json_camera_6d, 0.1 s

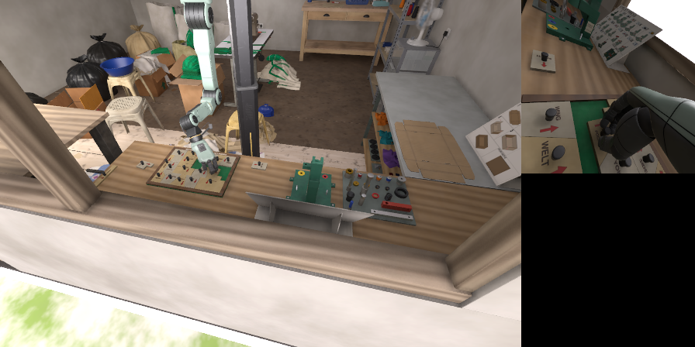R -256 -25 1247, 5 71 71, 52 59 -62, 14, tips 19 38 148, 31 73 150, 8 70 150, -13 50 69. Base. Camera 886, -2 -71 -70
{"arm": {"position": [-0.256, -0.025, 1.247], "rotation": [0.853, -0.399, 0.336, 0.519, 0.585, -0.623], "gripper": 0.014, "thumb": [0.019, 0.038, 0.148], "index": [0.031, 0.073, 0.150], "middle": [0.008, 0.070, 0.150], "ring": [-0.013, 0.050, 0.069]}, "base": [0.000, 0.000, 0.000]}

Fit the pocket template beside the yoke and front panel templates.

{"arm": {"position": [-0.257, -0.029, 1.243], "rotation": [0.854, -0.393, 0.342, 0.519, 0.587, -0.621], "gripper": 0.021, "thumb": [0.018, 0.032, 0.148], "index": [0.030, 0.077, 0.150], "middle": [0.008, 0.074, 0.150], "ring": [-0.013, 0.050, 0.072]}, "base": [0.000, 0.000, 0.000]}
